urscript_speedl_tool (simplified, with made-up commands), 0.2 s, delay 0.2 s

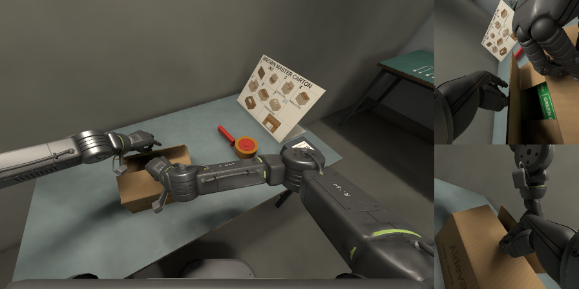R -204 481 265, -28 93 23, -72 -37 59, 0, tips 12 34 104, 17 41 105, 4 41 105, -10 38 100, -23 44 91. L -249 470 367, -9 95 30, -71 15 -69, 7, tips 13 -41 102, 17 -81 107, 3 -42 105, -10 -58 102, -23 -60 92. Base. Head 0 50. Camera 635, 0 77 64, 100 0 0

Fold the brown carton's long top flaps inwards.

right: speedl(in_tool([-0.009, 0.000, 0.028, 0.00, 0.00, 0.00]), a=5)
right: rq_move(255)
right: set_thumb([-0.001, -0.005, -0.002])
right: set_index([0.000, 0.000, 0.000])
right: set_middle([0.000, 0.000, 0.000])
right: set_ring([0.000, 0.000, 0.000])
right: set_little([0.000, 0.000, 0.000])
left: speedl(in_tool([0.037, 0.020, 0.029, 0.00, 0.00, 0.00]), a=5)
left: rq_move(224)
left: set_thumb([0.000, 0.000, 0.000])
left: set_index([0.000, 0.000, 0.000])
left: set_middle([0.000, 0.000, 0.000])
left: set_ring([0.000, 0.000, 0.000])
left: set_little([0.000, 0.000, 0.000])
set_base([0.000, 0.000, 0.00])
set_head([0.00, 0.00])
